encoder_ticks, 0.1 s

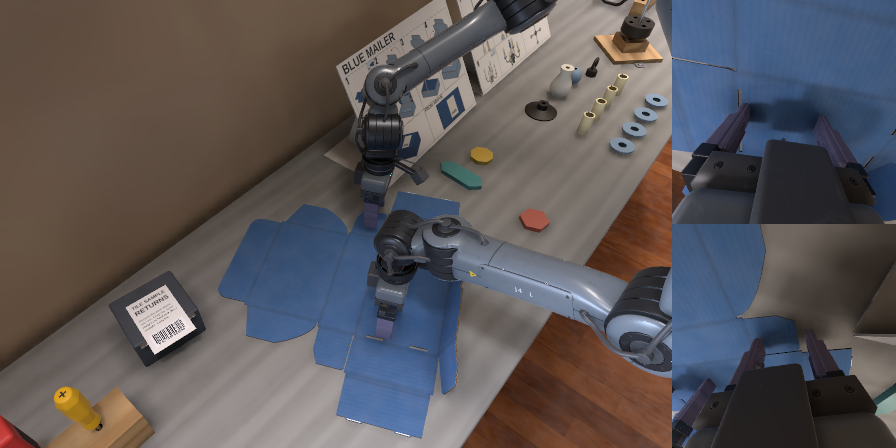R joints 31 24 -61 65 -57 -39 106, 426 -158 816, 1 7 -100, -4 -100 -7, 60. L joints -4 -2 -29 78 14 -74 13, 350 69 805, 1 0 -100, -3 -100 0, 94. Torso joints 631. Base. Camera 321 584 1625, 16 -64 -75, -97 -24 -1
2403,2324,1351,2793,1396,1599,3252,60,2001,2028,1722,2937,2209,1200,2193,94,631,0,0,2048

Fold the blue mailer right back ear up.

2401,2324,1350,2795,1397,1597,3253,60,1996,2027,1723,2920,2208,1216,2194,94,631,0,0,2048
